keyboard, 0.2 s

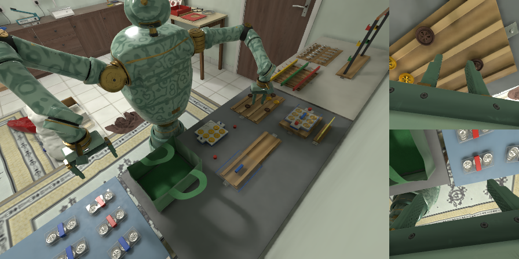R -367 525 343, 0 100 0, -73 0 -68, 110. L 338 689 850, -1 100 0, -100 -1 3, 41. Base. Camera 741, -4 73 68, 100 6 0

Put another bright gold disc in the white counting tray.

L> d37 f1 w31
